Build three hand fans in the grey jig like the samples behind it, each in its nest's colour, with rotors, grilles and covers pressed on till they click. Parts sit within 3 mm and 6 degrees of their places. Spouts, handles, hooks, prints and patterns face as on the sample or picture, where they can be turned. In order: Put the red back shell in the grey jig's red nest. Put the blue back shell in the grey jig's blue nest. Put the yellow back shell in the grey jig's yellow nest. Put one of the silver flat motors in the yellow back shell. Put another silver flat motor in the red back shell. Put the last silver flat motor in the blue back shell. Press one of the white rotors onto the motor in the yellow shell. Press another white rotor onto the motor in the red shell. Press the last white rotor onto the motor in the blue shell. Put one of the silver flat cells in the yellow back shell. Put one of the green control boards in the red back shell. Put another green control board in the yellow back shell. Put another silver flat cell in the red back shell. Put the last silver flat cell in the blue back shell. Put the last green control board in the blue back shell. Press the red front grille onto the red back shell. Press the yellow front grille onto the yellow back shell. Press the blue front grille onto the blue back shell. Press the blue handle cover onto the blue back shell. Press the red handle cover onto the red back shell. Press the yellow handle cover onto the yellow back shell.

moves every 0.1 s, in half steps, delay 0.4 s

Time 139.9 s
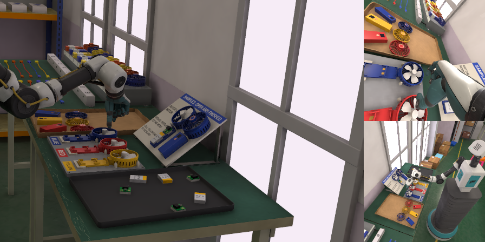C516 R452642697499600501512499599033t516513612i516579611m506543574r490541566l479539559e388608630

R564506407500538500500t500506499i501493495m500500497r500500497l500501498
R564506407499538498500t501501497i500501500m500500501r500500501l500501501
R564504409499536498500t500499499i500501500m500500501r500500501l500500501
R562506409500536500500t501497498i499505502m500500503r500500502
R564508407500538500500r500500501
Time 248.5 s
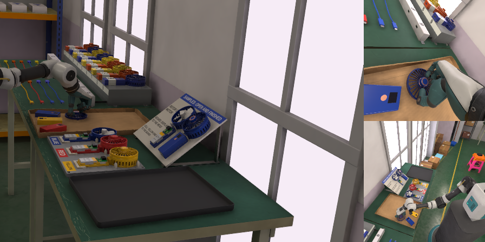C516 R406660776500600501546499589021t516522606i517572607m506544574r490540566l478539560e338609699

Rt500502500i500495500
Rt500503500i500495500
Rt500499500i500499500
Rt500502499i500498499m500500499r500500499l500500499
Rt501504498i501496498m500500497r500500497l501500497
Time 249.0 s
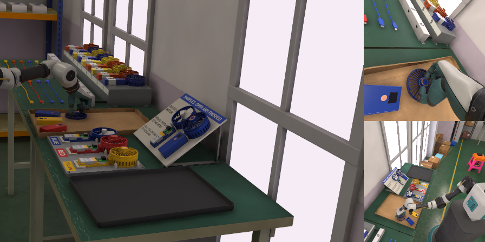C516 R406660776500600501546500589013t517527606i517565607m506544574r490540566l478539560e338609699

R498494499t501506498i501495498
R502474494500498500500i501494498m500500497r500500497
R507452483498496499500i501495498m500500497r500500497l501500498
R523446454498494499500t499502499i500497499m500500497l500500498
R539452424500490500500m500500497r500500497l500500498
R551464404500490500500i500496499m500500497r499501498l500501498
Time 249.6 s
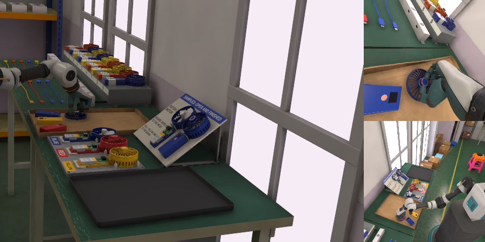C516 R406660776500600500546500589011t518528606i518564607m506544571r490540563l479539557e338609699

R554472400500490500500
R554480400500490500500t500501499l500501499
R553482402500490500500i501496498r500501500
R554486400500492500500m500500501
R554486400499492502500
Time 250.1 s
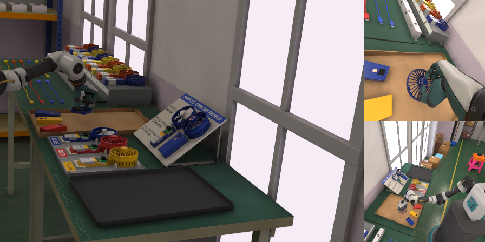C516 R415649760500600500540500592010t517529607i518564608m506544567r490540559l479540554e345611688

R554488400500492500500
R554490399500490500500
R552494400500490500500
R550496406500490500500
R539504424500492500500
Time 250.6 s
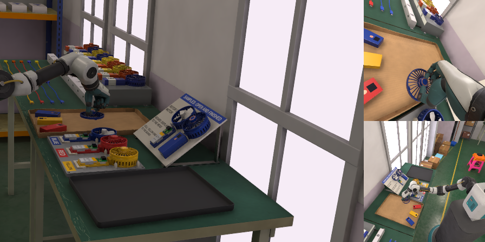C516 R430646734500600500532500595011t517529607i518564608m506544567r490541559l479541553e359609666

R527510445500492500500
R511508474
hold
hold
hold
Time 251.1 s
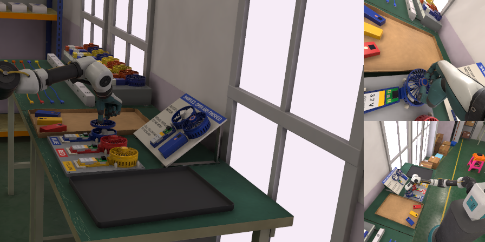C516 R443647711500600500524500597011t517529607i518564608m506544567r490541559l479541553e369599648

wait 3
R498498501500502500500
R497500503
R497506503
R498512501
R498514499
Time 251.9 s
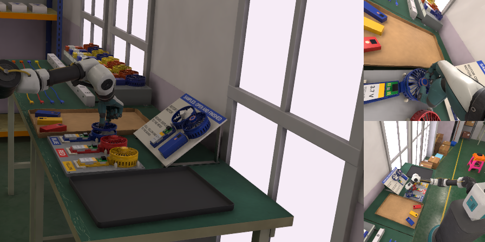C516 R444648709500600500522500597011t518529607i518564608m506544567r490541559l479541553e370598648

R496510499
R496504499
Rt500502499
Ri500495499m500500499
Rt500503498i501495498m500500498r500501499l500500499
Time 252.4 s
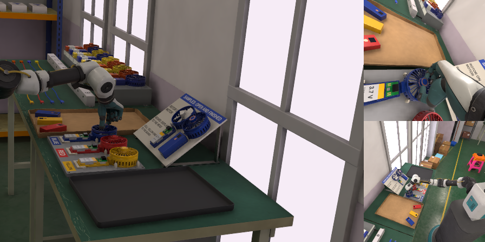C516 R444651709500600500523500597011t518529607i518564608m506544567r490541559l479541553e370599649

Rt500504498i501494498r500501498l500501498
R496504501t500505498i501493497m500501498
R496510501m500501498r500501498
R496516501
R496524499l500500499
R496530499i501493498m500500499r499500499
R496536499
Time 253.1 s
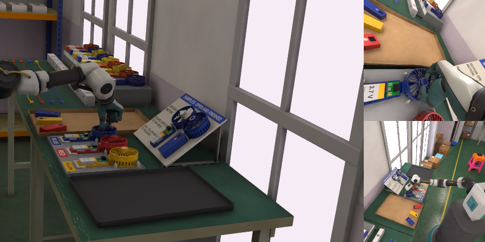C516 R444651709500600500523500597010t518529606i518564607m506544565r490542558l478541552e369599649

R496540499
hold
R496534499
R496522499
R496512499
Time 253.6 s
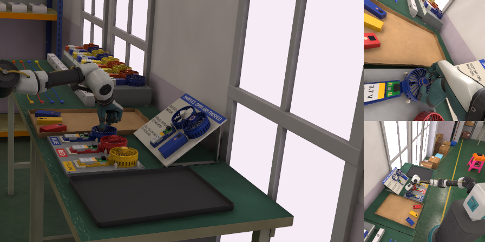C516 R444652709501600501523499597011t517529605i518564606m506545563r490543556l478542551e370599651

R496504501
R496500501
hold
hold
R496498499t500504498i501495498
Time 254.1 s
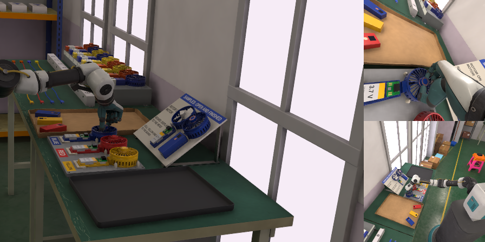C516 R444652709501600500523500597011t518529606i518564607m506545563r489543556l478541551e370599651

R498496499t500501499i500498499
R498494499t500499500i500501500
R498494501t500496500i500503500
R498490501t499494500i499505500
R496486501t499494500i499506500m500499505r500500503l501499504
R496482499t499497500i499504500m500499506r500499504l500499503
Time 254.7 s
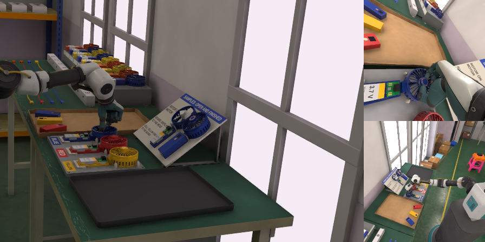C516 R444651709500600500523500597011t518529606i518564607m506545563r489543556l478541551e370599649

R496482499m500500507r501498507l501498506
Rt500501500m500500506r500499504l500499503
R498492499m500500505r500501503l500500503
Rm500499504r500500502l500500502
Rr500500502
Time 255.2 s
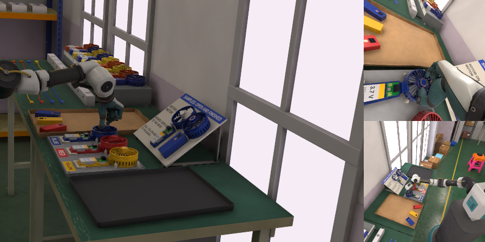C516 R444649709500600500523500597020t517522606i517571607m506544568r490542559l478540554e370598649

Rm500500501l501500502
R496490501r500500502
R498478501r500499501l501500501
R498468499r500499501
R496466499
R496474499
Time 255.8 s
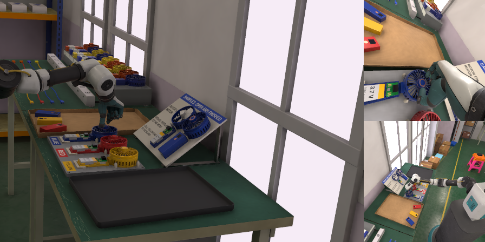C516 R444648709500600500523500597019t517523606i517571607m506543574r490541564l478539558e370598648

hold
R498494501
hold
hold
hold
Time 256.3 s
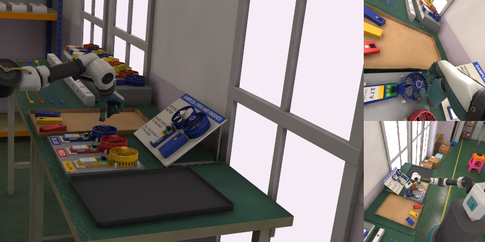C516 R444643709500600500523500597019t517523606i517571607m506544574r490540566l479539559e371596646

Rt501498504i500504506m500500504
Rt501489513i501514515m499504522
Rt502477517i504527517m498526543
Rt498469513i504526511m500552546
Rt499476505i505519502m501553529
Rt498487500i504508499m502539509
Rt499494499i503503499m501519500
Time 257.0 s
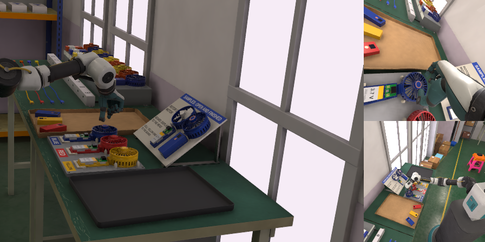C516 R444642709500600500523500597030t518517615i517580619m506544587r490540566l479539559e371596647

Ri502503499
R494496500t499505501i501495501m500494500
R480494513502498501500t499513501i500489500m500489499
R463492531502496501500t499514501i500490500m500489500
R442492553500494500500t500512500m500488500
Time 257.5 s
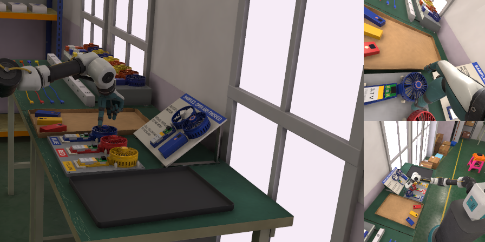C516 R444642709500600500523500597096t516488623i523604625m506604626r490540566l479539559e371596647

R426496567500494500500t500511500i500493499m500488500
R416498575500494500500t500501500i500501500m500497500
R416502575500494500500t500506500i500496500m500499500r500500499
R415502577i500496500m500496500r500500501
R416502575500496500500t500504500i500491500m500495500
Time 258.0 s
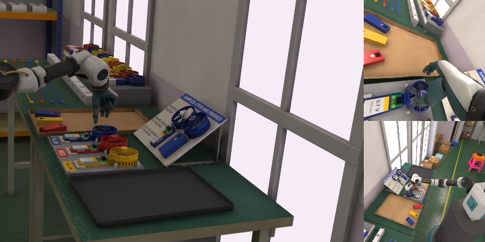C516 R436641717500600500520500598073t515504624i523592626m506590625r490540566l479539559e369599647

R415502577500494500500t500503500i500496500m500495500r500500501
R418504575500494500500t500501500i500501500m500499500
R415506577500494500500t500505500i500499500m500497500r500500499
R416506575500494500500t500499500i501500500m500499500
R416506575500494500500t500503500i500497500m500498500
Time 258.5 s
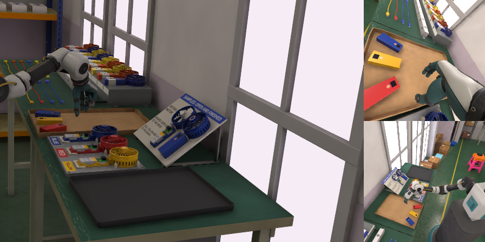C516 R414643736500600500516500599058t515510624i523584626m506583625r490540566l479539559e357611658

R418510573500494500500t500499500m500501500
R418514573500494500500
R423516571500494500500
R440518552
R460520535500496500500
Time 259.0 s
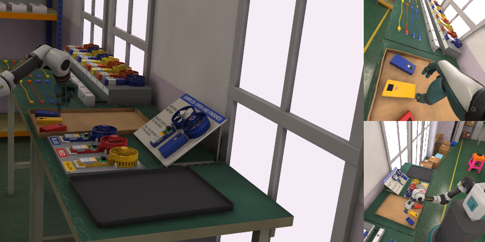C516 R393645756500600500511500599054t515513625i524583626m506581625r490540566l479539559e339618678

R477514517
hold
hold
hold
hold
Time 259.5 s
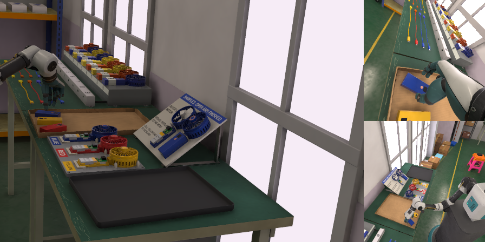C516 R378651770499600500506500600055t515512625i523582626m506582625r490540566l479539559e324618692

R494500498500502494500
R493504496499502487500
R493508494500504485500
R495510495500504485500
R495518495499504489500
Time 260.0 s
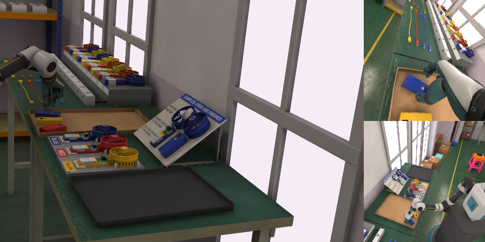C516 R378651770500600500506500600055t515512625i523582626m506582625r490540566l479539559e323618692

R499524498
R500528500
R500524500
R498514499
hold
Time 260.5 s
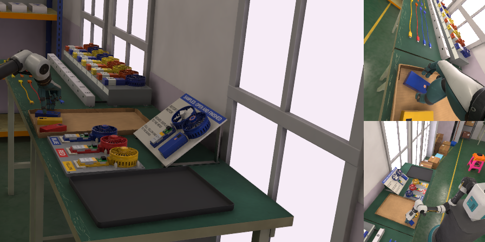C516 R377655769510599499509500600055t515512625i523582626m506582625r490540566l479539559e317620691

R498498499
hold
hold
Rt500505500i500495500m500495500
hold
Rm500495500
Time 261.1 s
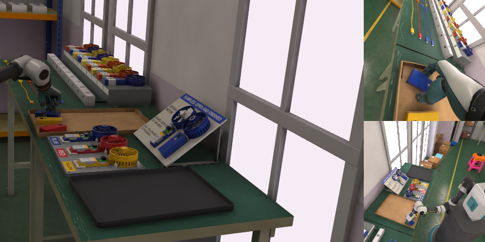C516 R377659769510599500509499600055t515512624i523582626m506582625r490540566l479539559e316620690

Rt500504500i500495500m500495500
Rt500504500i500495500m500495500
Rt500504500i500495500m500495500
Rt500499500i500494500m500499500
Ri500494500
Ri500494500
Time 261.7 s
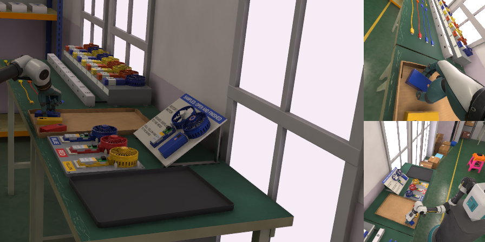C516 R377659769510599500510499600044t515518625i523577626m506575625r490540566l479539559e317620690

Rt500507499i500497499m500497499
Rt501520496i499492498m500491497r500500498l500500498
Rt503531491i499487496m500486495r500500497
R498490499499500502500t503532491i498484496m500485495l501500497
R498476499500500506500t503532491i498483496m499484495r500500497
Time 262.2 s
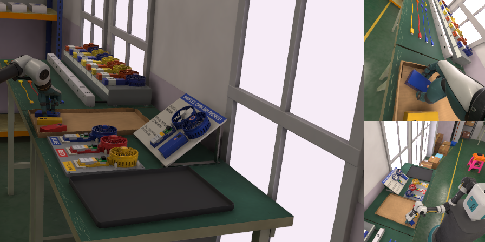C516 R377659769511599500510499600042t515516625i524572626m506573626r490540566l479539559e317620690

R499466502501500511500t503531491m499484495r500500497l501501498
R499466502500500515500l500500498
R500476500500500515500r500500497l500500498
R500486500
Rt503532490r500501497l500501498
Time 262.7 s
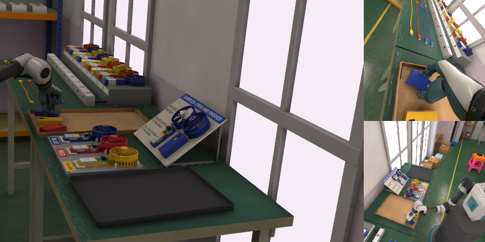C516 R377656769508600500509500600037t515520624i523572625m506572625r490540562l479539556e317620690

hold
hold
R500478494500496500500r500501498l500501498
R507462481500492500500
R527460453501488498500
R542472426500484500500r499502499
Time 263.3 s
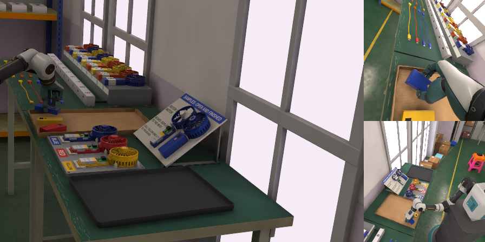C516 R378653769500600500510500600037t515520624i523572626m506572625r490541558l479541553e322619691

R552482408500482500500
R554486405500482500500
R554490407500484500500
R554490407500484500500
R552492406500484500500
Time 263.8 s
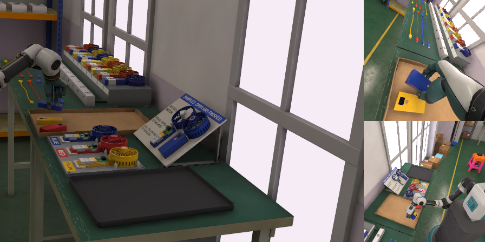C516 R384646758500600500500500600037t515520624i523572626m506572625r490542556l478542551e330620684

R553492404499484502500
R554492405499486502500
R554492407500486500500
R554494407500484500500
R553496409500484500500
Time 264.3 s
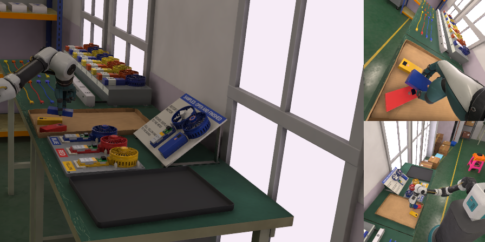C516 R399645733501600500485500599037t515520624i523572626m506572625r490543556l478542551e350616657

R553502409500482500500
R547508417500482500500
R530522444500486500500
R513532475500492500500
R502524494
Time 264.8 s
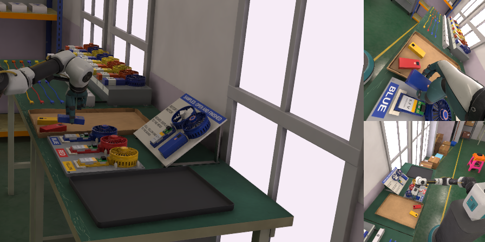C516 R414644709501600500471500596037t515520624i523572626m506572625r490543556l478542551e365599633

R498508501500498500500
hold
hold
hold
hold
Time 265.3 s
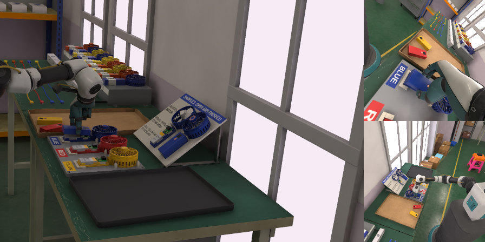C516 R420650699500600500463500593037t515520624i523572626m506572625r490543556l478542551e368594630

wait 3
R501498504498486499500
R504502509498476499500
R501510511498480501500
R498518506
R498518501
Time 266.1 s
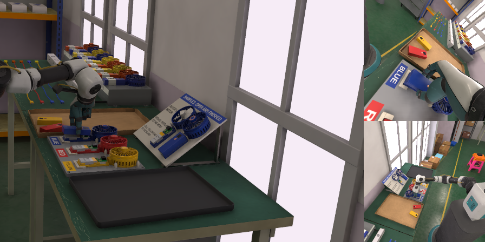C516 R420650699500600501462500593037t515520624i523572626m506572625r490543556l478542551e368594630

R498516499t501531490
R497516497
hold
hold
R498500499499502502500
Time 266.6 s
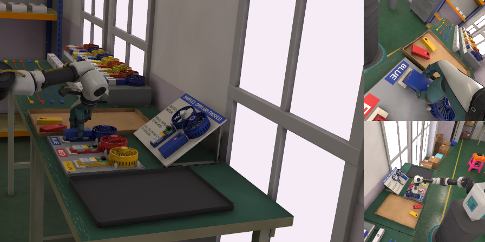C516 R420652700500600499451500587037t516520624i523571626m506571624r490543556l478542551e368598639

R498488499t503532491m500486496
R498486499
hold
hold
hold
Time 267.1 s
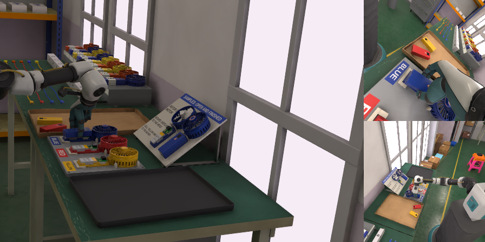C516 R420652700500600500452500588037t515519624i523571626m506571624r490543556l478542551e368598639

R498496501
hold
hold
hold
R496498501500502500500
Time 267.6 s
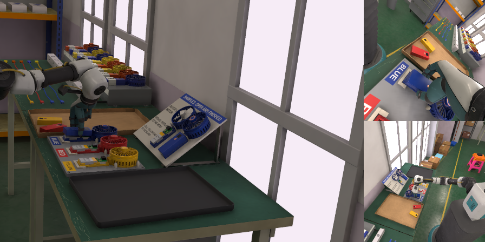C516 R420651700500600500452500588037t515520624i523571626m506572625r490543556l478542551e368597638

R496500501501504498500
R496506501
R498512499
R498514499
R498516499
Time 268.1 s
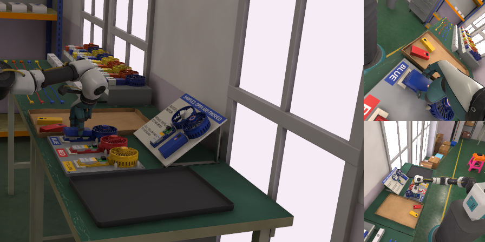C516 R420651700499600500453500588037t515520624i523571626m506572625r490543556l478542551e368597638

hold
hold
R498500499497500503500
R498488501
R498486501
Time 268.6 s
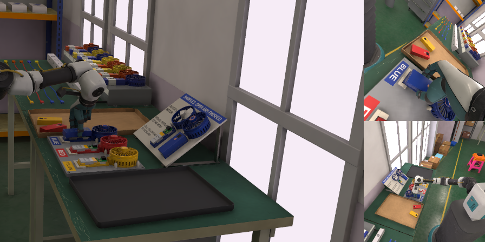C516 R420653700501600501453500588037t515519624i523571626m506571624r490543556l478542551e368598638

hold
R496494501
hold
hold
hold
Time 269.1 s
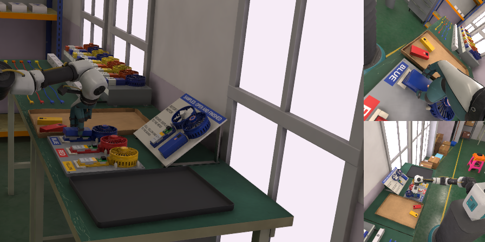C516 R420651700499600499453500588037t515520624i523571626m506572625r490543556l478542551e368597637

hold
R500498500
R500500500502498501500
R498506501
R498512501
R498514501
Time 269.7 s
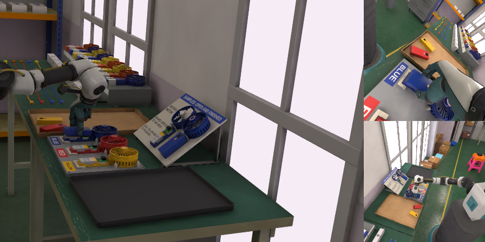C516 R420651700499600499453500588037t515520624i523571626m506572625r490543556l478542551e368597638

R498516499
hold
hold
R498502499
R498490499498502499500
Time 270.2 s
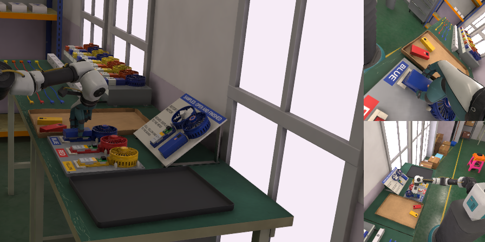C516 R420652701500600501453499588037t516519624i523571626m506571624r490543556l478542551e368598639

R498486501502508494500
R494488500505514489500
R490494497507518488500
R490498497507518488500
R494498498505512491500
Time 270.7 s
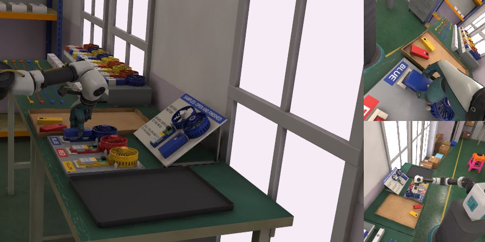C516 R421652701500600500454500589037t516520624i523571626m506571625r490543556l478542551e368597638

hold
hold
hold
hold
R498496501
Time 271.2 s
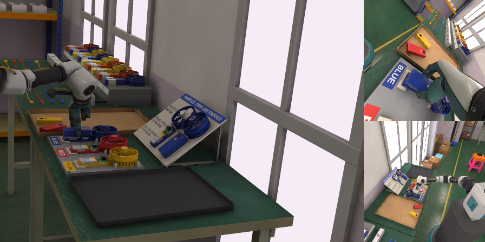C516 R420651700510599504465499594037t516520624i523571626m506571625r490543556l478542551e366594626

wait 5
R497496503
hold
hold
hold
R498500499
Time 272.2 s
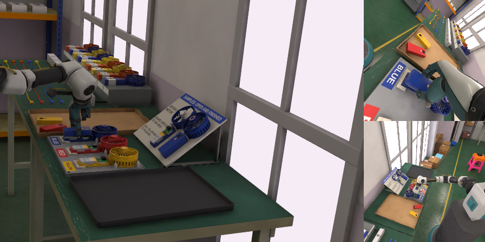C516 R420651701510599504465499594037t516520624i523571626m506571625r490543556l478542551e366594626

R498502499
R498508499
R498512499
R498514501
R498514499
R500514500
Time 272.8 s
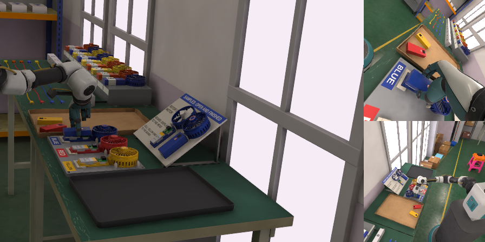C516 R420652701510599504465499594037t516520624i523571626m506571625r490543556l478542551e366595626

R500514500
hold
hold
R500504500
R500496500499500504500
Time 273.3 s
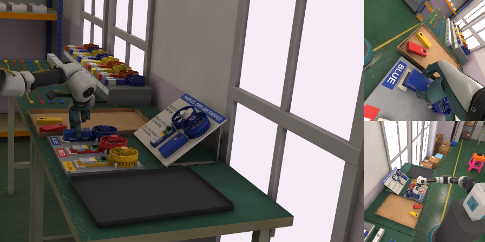C516 R420653701511599505465499594037t516519624i523571626m506571625r490543556l478542551e365596628

R501494498
Rt503532490m500485494
R498496499
R496498499
R496502499
R498506499
